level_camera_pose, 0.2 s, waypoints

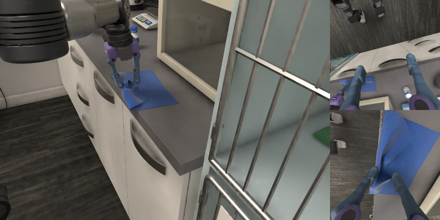R -93 379 694, 13 99 5, 92 -14 37, 36. L -369 246 826, 0 100 0, -50 0 87, 100. Camera 1322, 3 57 82, 100 -5 0
R477595424513599505592486537036 L408562456500600500450500587100

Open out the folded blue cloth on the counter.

R483596426503600501593497537036 L408562457
